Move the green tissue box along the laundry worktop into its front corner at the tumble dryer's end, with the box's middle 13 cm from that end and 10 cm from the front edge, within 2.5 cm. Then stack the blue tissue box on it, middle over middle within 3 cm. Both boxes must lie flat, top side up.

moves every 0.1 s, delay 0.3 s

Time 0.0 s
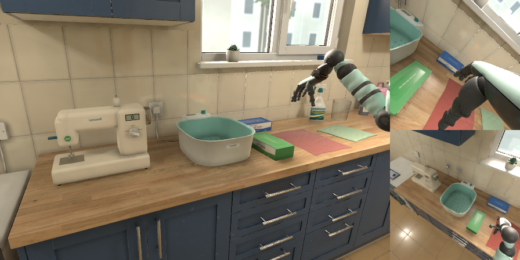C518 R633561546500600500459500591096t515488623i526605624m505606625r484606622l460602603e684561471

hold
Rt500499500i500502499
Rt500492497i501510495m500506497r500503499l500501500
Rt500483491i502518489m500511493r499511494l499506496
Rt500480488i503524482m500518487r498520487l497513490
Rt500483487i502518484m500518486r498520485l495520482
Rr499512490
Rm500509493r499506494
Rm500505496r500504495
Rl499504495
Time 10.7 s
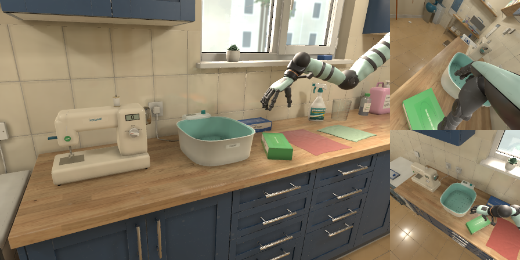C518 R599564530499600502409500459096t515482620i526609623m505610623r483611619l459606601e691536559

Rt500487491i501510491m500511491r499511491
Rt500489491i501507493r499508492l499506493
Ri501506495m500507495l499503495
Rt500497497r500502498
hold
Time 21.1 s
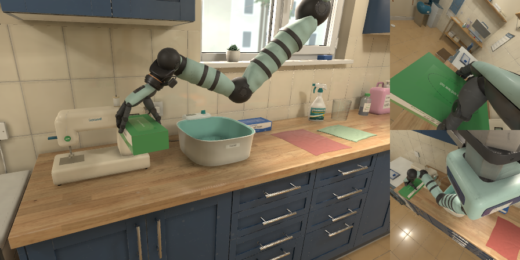C518 R449560439498600504411500455096t516481619i526608624m505601626r484602622l461596606e537537480

Ri501495502r499498500 B540528501
Ri501495502r499498500 B537526501
Ri501495502r499497501 B533524501
Ri501495502r499497501 B530521501
Ri501495502r499497501 B526519501
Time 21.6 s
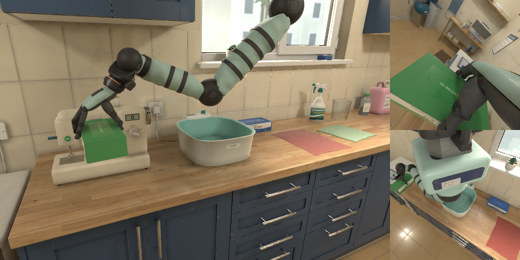C518 R425560427498600504411500454096t516481619i526608624m505601626r484602622l461596606e514537469

Ri501495502r499498500 B522516500
Ri501495502r499498500 B518513500
R500500500i501495502r499498500 B514509501
Ri501495502r499497501 B509506501
Ri501495502r499497501 B505503500
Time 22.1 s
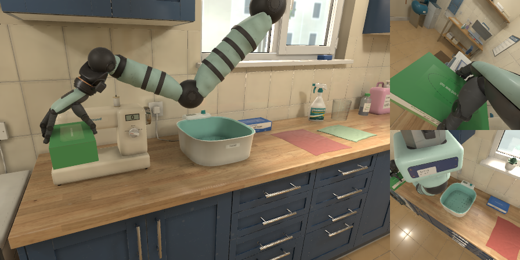C518 R407560419498600504411500454096t516481619i526608624m505601626r484602622l461596606e494537460

Ri501495502r499497501
Ri501495502r499498500
Ri501495502r499498500
Ri501495502r499498500
Ri501495502r499497501
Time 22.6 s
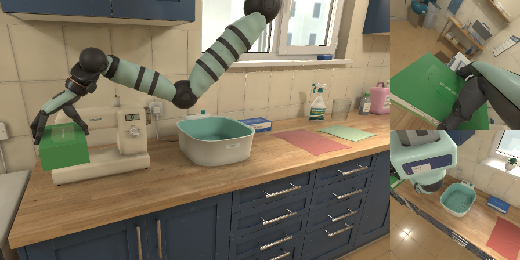C518 R404560417498600504411500454096t516481619i526608624m505601626r484602622l461596606e492537459

Ri501495502r499497501
Ri501495502r499497501
Ri501495502r499498500
Ri501495502r499498500
Ri501495502r499498500
R498504500i501495502r499497501
R495513501i501495502r499497501
R493521502500501500500i501495502r499497501
R491527504500501501500i501495502r499498500
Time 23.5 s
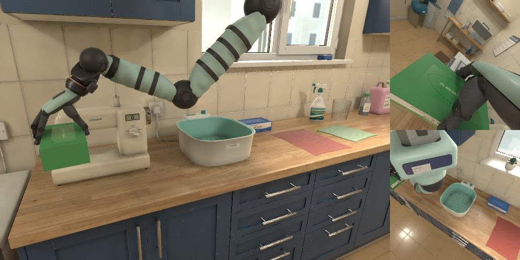C518 R404560417498600504411500454096t516481619i526608624m505601626r484602622l461596606e492537459

R488536505500501501500t498506502i501495502r499498500
R485543506500502501500i501495502r499498500
R484544507500502502500t499506502i501495502r499497501
R485545507500502502500i501495502r499497501
R486545506500502502500i501495502r499497501
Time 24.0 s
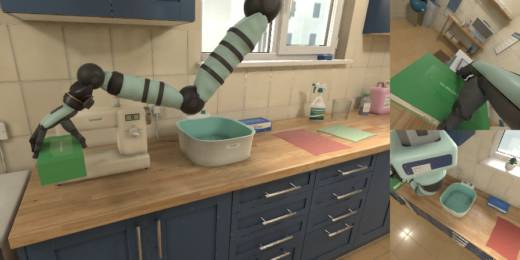C518 R399573419499600504411500455096t515481619i526608623m505602626r484602622l461596606e498541457

R487543505i501495502r499498501
R490541504500501501500i501495502r499498500
R493534502i501495502r499498500
R497525500i501495502r499498500
R499515500t500506502i501495502r499497501
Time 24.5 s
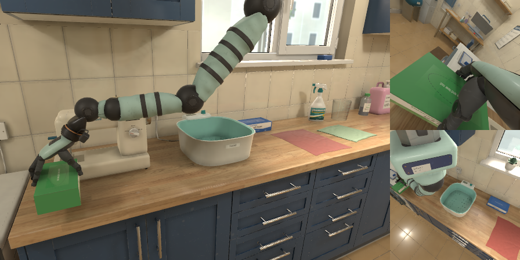C518 R391601422497600504409499458096t515481619i526608623m505602626r484602623l461596606e494538456

R500508500i501495502r499497501
R500504500i501495502r499497501
Ri501495502r499498500
Ri501495502r499498500
Ri501495502r499498500
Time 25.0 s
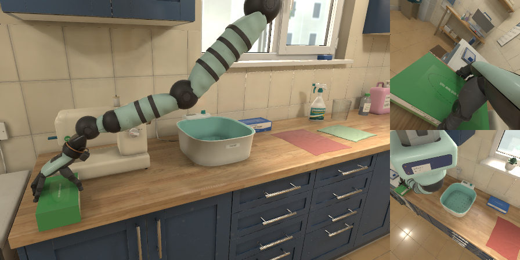C518 R390611423496600504409498459096t515481619i526608623m505602626r484602622l461596606e491536455

Ri501495502r499497501
Rt500503501i501497501m500497500r499498500
R500500500t500501500i500499500m500499500r500499500
Rt500499500i500501500m500501500r500501500
R500499500l500501500
R500496500500501500500t500501500i500502499m500502500r500502500l500501499
R500491500501501499500t500500499r500502500l500501499
R500483500t500496498i501509495m500504498r500505498l499505498
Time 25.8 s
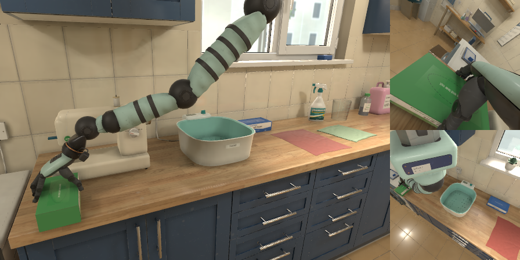C518 R390611423497600504409499459096t515479618i526609623m505602626r484602622l461596606e491536455

R500473500500499500500t500492497i501511493m500512494r499511494l498511494
R505466499500498500500t500492495i501512492m500516491r499514492l496519487
R513461496500497500500t500489491i501508493m500516490r499514491l496520485
R521460494500495499500t500488490i501510491m500510492r499512491
R526461494500493499500t500491491i501508493m500508494
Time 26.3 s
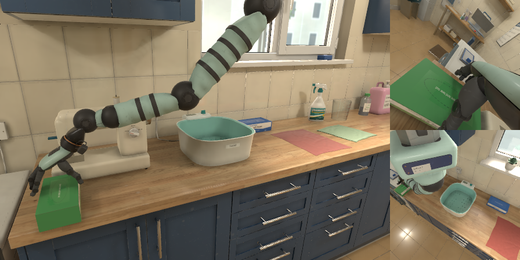C518 R390601423497600505409499458096t515473616i527615620m505612622r483612618l460602603e495539456

R526464494500492499500t500499498r500505496l499504496
R526470495500493499500t500502501l499503496
R524473495500494499500t500502501r500501499
R523476495499494499500t500502501
R521477496499494499500
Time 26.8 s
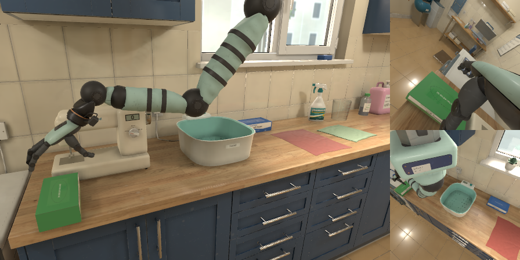C518 R403580419497600505414499448096t515464608i528627610m505628611r482627607l456619590e501544459

R517483498500495499500
R508492499500497499500
hold
R500500499
hold
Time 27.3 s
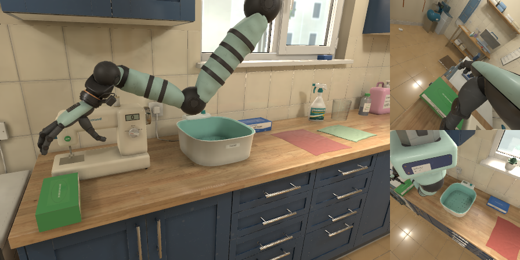C518 R414568418495600505420499440096t515466609i528627610m505628611r482628607l457618590e498542462

hold
B499499500
B496497499
B491494497
B485490495
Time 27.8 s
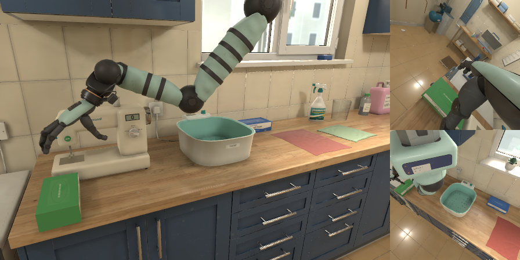C518 R414568418496600504420500440096t515466609i528627610m505628611r482628607l457618590e497541462

B479485494
B474481493
B470479491
B465476490
B461473489
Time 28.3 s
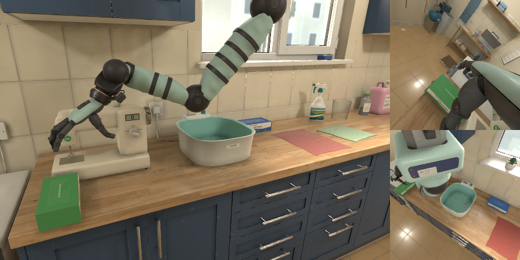C518 R422568424497600504419500441096t515466609i528627610m505628611r482628607l457618590e507541468

B457470487
B453467486
B450465485
B448464485
B446463484
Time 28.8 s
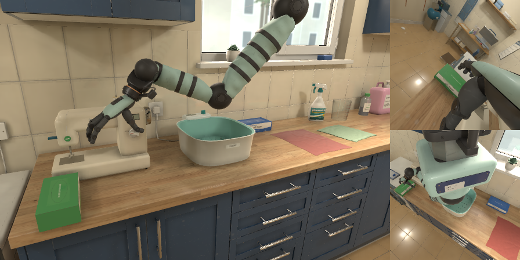C518 R444568440497600504417500445096t515466609i528627610m505628611r482628607l457618590e532541481

B444462484
B443460483
B442460483
B442460483
B443461483
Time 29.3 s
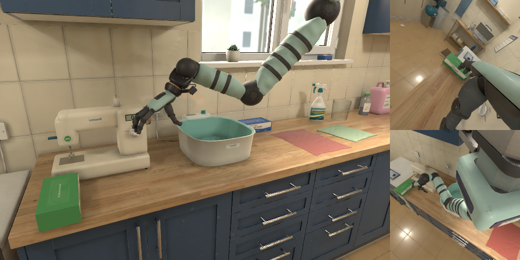C518 R476568461497600504414500450096t515466609i528627610m505628611r482628607l457618590e567541497

B444461484
B445462484
B447463485
B450465485
B453468486
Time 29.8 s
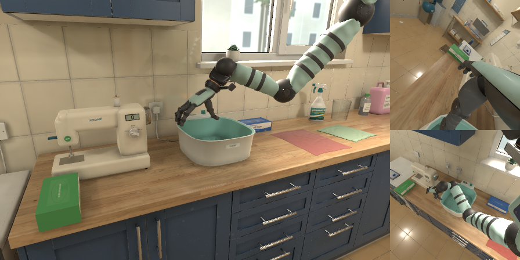C518 R508568480497600505411500455096t515466609i528627610m505628611r482628607l457618590e598541509

B456470487
B460472488
B465475490
B469478491
B473481492
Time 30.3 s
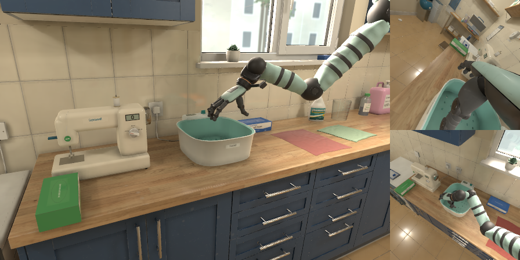C518 R540568496498600505408500460096t515466609i528627610m505628611r482628607l457618590e631541520

B478485493
B484489495
B490493497
B495496499
hold
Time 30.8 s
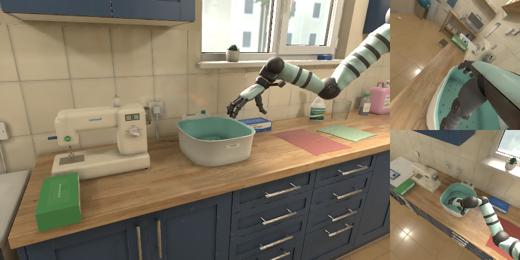C518 R561568505498600505407500463096t515466609i528627610m505628611r482628607l457618590e653541526

hold
R499500503500501500500
R498502518500506500500
R496504535501512500500
R496505546501516500500
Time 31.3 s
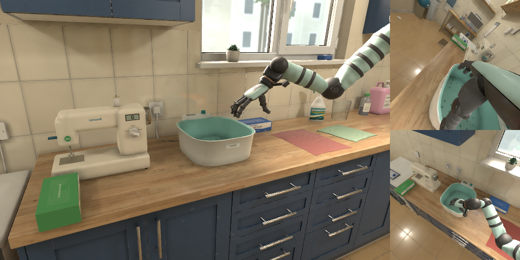C518 R563568506498600505407500464096t515466609i528627610m505628611r482628607l457618590e655541526

R496505547501517500500
R499505542501515500500
R501504535501513501500
R501503532501511501500
R502503531501510500500
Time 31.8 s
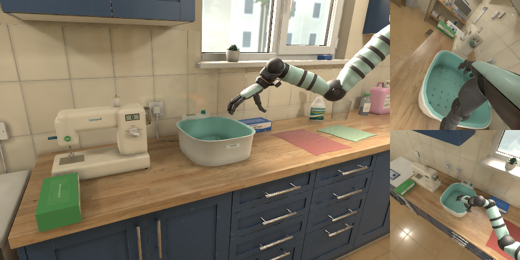C518 R561570525499600506401500486096t515466609i528627610m505628611r482628607l457618590e660545529

R503502532501511500500
R504503530501511500500
R505504532502511500500
R506506541502513500500
R508509548502516500500
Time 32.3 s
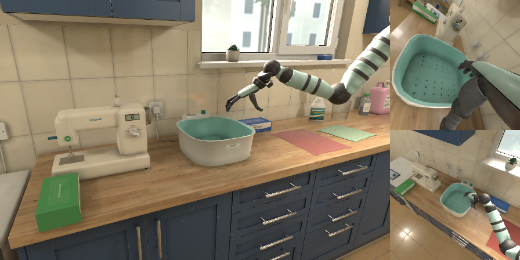C518 R561573544501600506401500510096t515466609i528627610m505628611r482628607l457618590e665548527

R510509552502518500500
R512509551501518499500
R514509551501518499500
R515510550502518500500
R517511549502518500500
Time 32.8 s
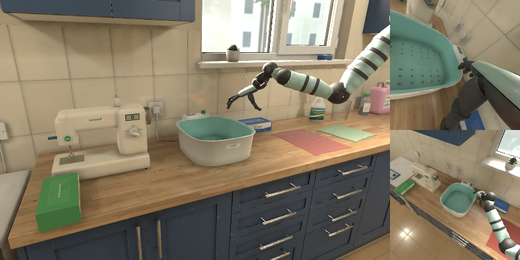C518 R566577568503600507408500538096t515466609i528627610m505628611r482628607l457618590e662546530

R519511549501518499500
R520513547501518499500
R522514546501517499500
R524516545501517499500
R525518543501517499500
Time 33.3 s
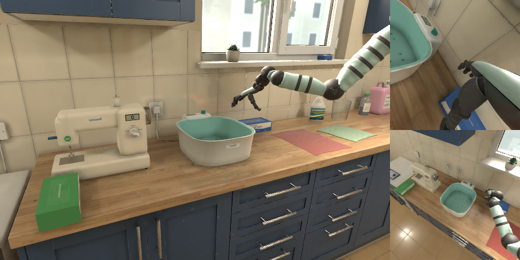C518 R576582596507600507426501568096t515466609i528627610m505628611r482628607l457618590e660543538

R526521540501516499500
R525525537501514500500
R519528526501510500500
R511526515501507500500
R504515506
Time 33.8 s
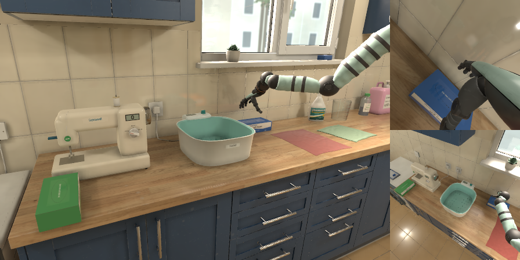C518 R590593620510599505452501588096t515466609i528627610m505628611r482628607l457618590e661540547

R501504502
hold
hold
R498508497t500502501i500497502m500497502r500498502l501498503
R497516494500500499500t500504505i499494505m500494504r501495504l501495505
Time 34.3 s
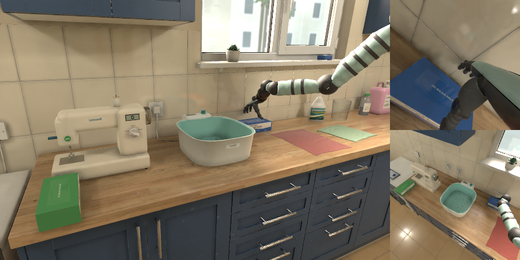C518 R594602626511599505459500591096t515466609i528627610m505628611r482628607l457618590e661540549

R498519495t500504505m500494504r501495504l501495505
R499517499t500504505i499494504m500495504r501495504l501495504
R501513500t500505503i499494504m500496503r500495504l501495504
R501508500t500505502i499494504m500495504r501495504l501495503
R500504501m500495503r501495504l501495503
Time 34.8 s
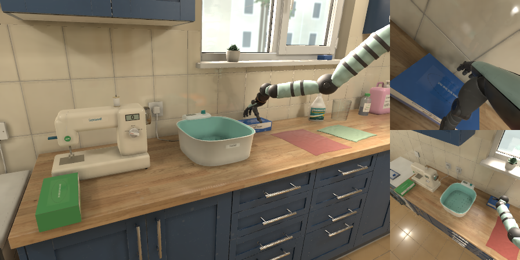C518 R593607625511599505459500591096t515470613i528622614m505623614r482623610l458614594e660540548

Ri499495503m500495503r501495503l501496503
Rt499501500i499496503m500495503r501494503l501496503
Rt499503500i500496503m500496503r501495503l501496503
Rt500505502i500501500m500496503r500496503l501496503
Rt500505502i500501499m500495503r500496503
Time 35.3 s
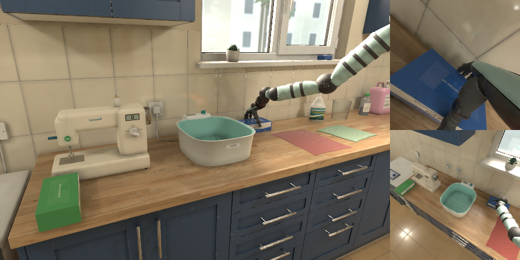C518 R593611625511599505459500591096t516477618i527613620m505615620r483615617l459606601e660539549

Rt500505503m500495503r501495502l501497502
Rt500504502m500495501r501494501l501497502
Rt500504503m500494501r501495501l501496502
Rt500503501i500497501m500499500r500501500l500501499
Rt500508502i500495502m500499500r500498501
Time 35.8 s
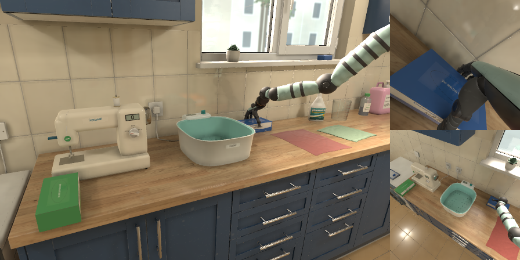C518 R593611625511599505459500591096t515482620i527613620m505608625r484608621l461601604e660539549

Rt500513503i500494503m500497501r500497501
Rt499509502m500495501r500498501
Ri500495502m500494501
Rt499505501i500494502r500497501
Rr500495501
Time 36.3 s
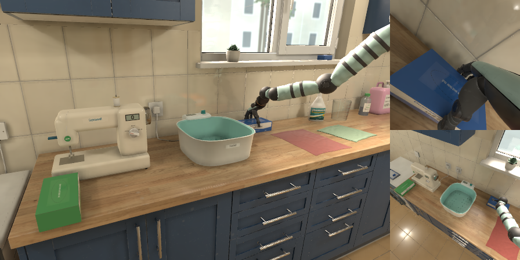C518 R593611625511599505459500591096t516487622i527612621m505608625r484608621l461600604e660539549

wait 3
R500495499
R500488499
R499475500
R498463499501499500500
R494455495500497500500t498505501m500494501r500497501
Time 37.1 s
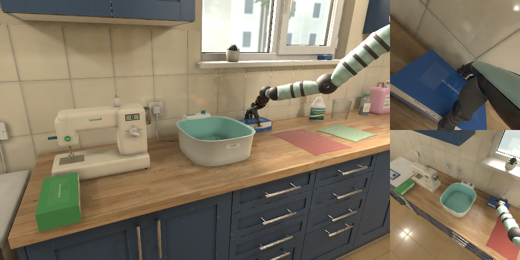C518 R593610625512599505459501591096t516487622i527611621m505608625r484608621l461600604e660539549

R489451491500496500500
R483451486500494500500
R480455480500492500500
R476459474500490500500
R473463470500489499500
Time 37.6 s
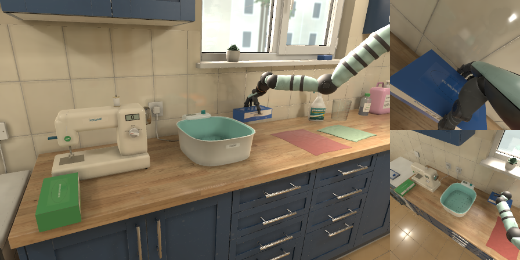C518 R590588622510599506455499589096t515487622i527611621m505608625r484608621l461600604e659539546

R472469466500488499500
R471473464500487500500
R472478462499486500500t498504500m500493501r500495501
R472480460499486500500
R473483457500486500500
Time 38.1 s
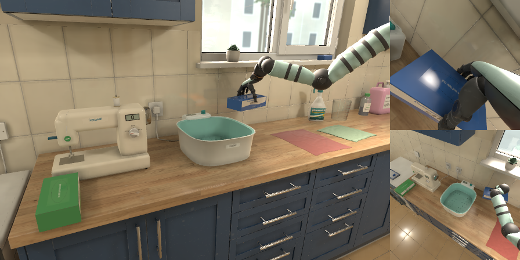C518 R575566603509599509435499576096t515487622i527611621m505608625r484608621l461600604e648532540

R474486455500486500500
R476489455500485500500
R477490454500485500500t499504501i500497501m500495501r500497501
R479492453499486500500
R480492452499486500500
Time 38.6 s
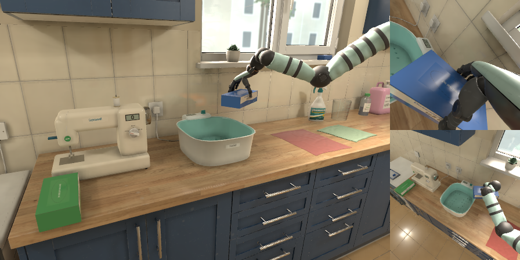C518 R561558582507599511418499558096t514486621i526610622m505607625r484607621l461600604e642529533

R483494451500485500500
R484495450500485500500
R486496449500485500500
R487496449500486500500
R490498448499486500500t500505501i500497501
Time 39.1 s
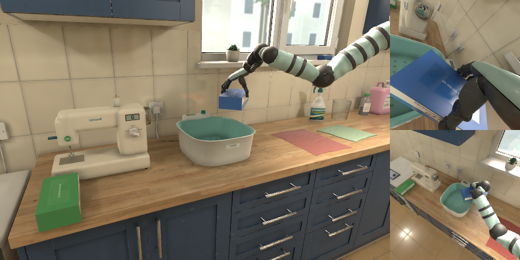C518 R550554555504599512405500532096t514486621i526610622m505607625r484607621l461600604e640528522

R491499448499485500500
R493500448500485500500
R495499448500486501500
R497500447499486501500
R500501448499486500500
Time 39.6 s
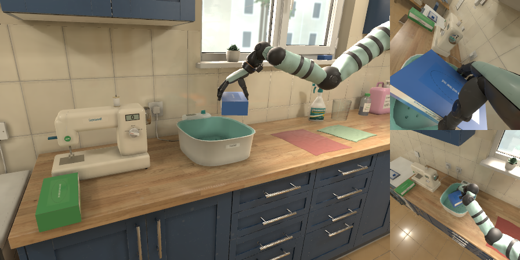C518 R544553526501599513400500504096t515486621i526610621m505607625r484607621l461600604e640528512

R501501453499487500500
R502501457499488500500
R504501461499489500500
R504500461499490501500
R505501466499492500500
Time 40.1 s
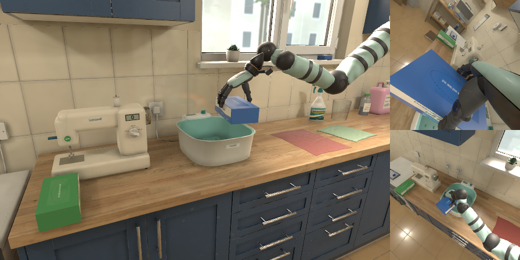C518 R543554498497599512403500478096t515486621i526610621m505607625r484607621l461600604e644532506

R503501480499495500500
hold
hold
hold
hold
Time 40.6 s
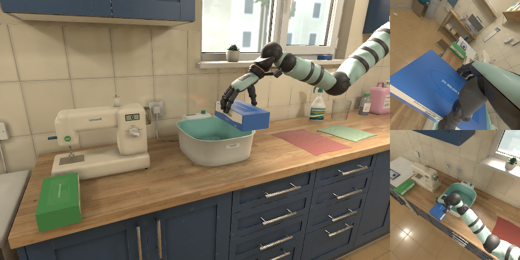C518 R544555482495599512407500463096t515486621i526610621m505607625r484607621l461600604e646533505

B503503500
B507508500
Ri501497501m500494501r500496501 B512514500
R500499499 B516519500
B521523501
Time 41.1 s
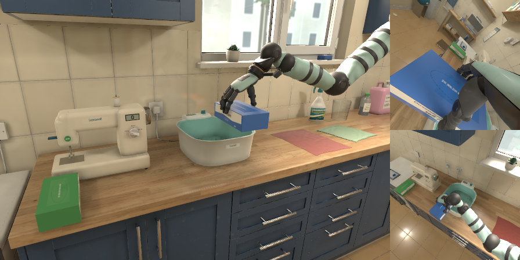C518 R542555481495599511407500464096t515486621i526610621m505607625r484607621l461600604e644533505

B525528501
B528532501
B532536500
B535540500
B538543501
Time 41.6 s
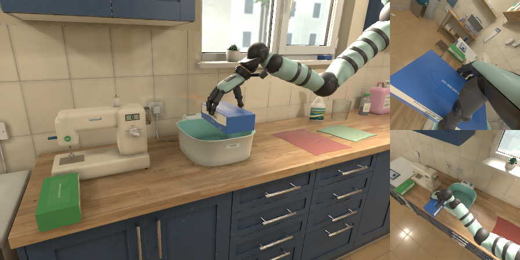C518 R525555474495599511407500463096t515486621i526610621m505607625r484607621l461600604e627533498

B540545501
B542547501
Rt498505501i501497501 B544550501
Ri501497501 B545552501
Ri501498501 B546553501
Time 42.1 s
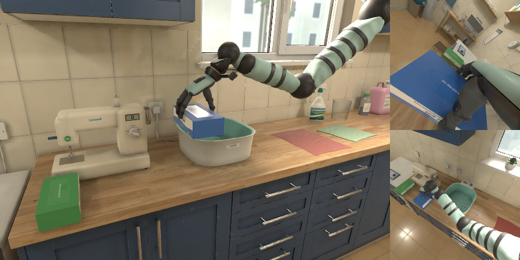C518 R495555461495599511407500463096t515486621i526610621m505607625r484607621l461600604e597533485

Ri501498501 B546552501
Ri501497501 B547552501
Rt499504501i501497501 B546552501
Ri501497501 B545551501
Ri501498501 B543549501
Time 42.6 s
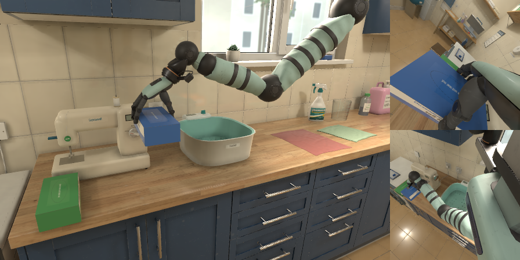C518 R459555445495599511407500463096t515486621i526610621m505607625r484607621l461600604e560533470

Rt499505501i501498501 B542548501
Ri501497501 B540545501
Ri501497501 B537542500
Ri501497501 B534539500
Ri501498501 B531535501
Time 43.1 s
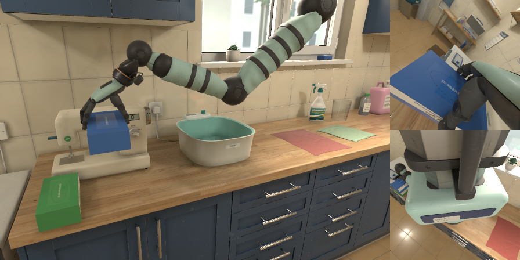C518 R426555430495599511407500462096t515486622i526610621m505607625r484607621l461600604e527533456

Ri501498501 B528531501
Ri501497501 B524527500
Ri501497501 B520522500
Ri501497501 B515517501
Ri501497501 B511513501
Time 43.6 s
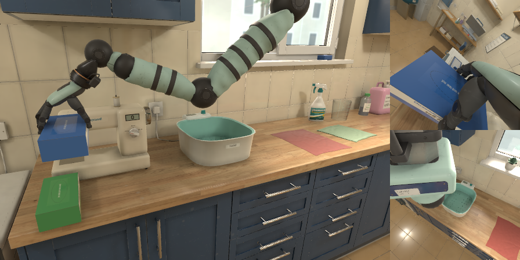C518 R402555420495599511407500462096t515486622i526610621m505607625r484607621l461600604e504533446

Ri501497501 B506508500
Ri501497501
Ri501498501
Ri501498501
Ri501497501
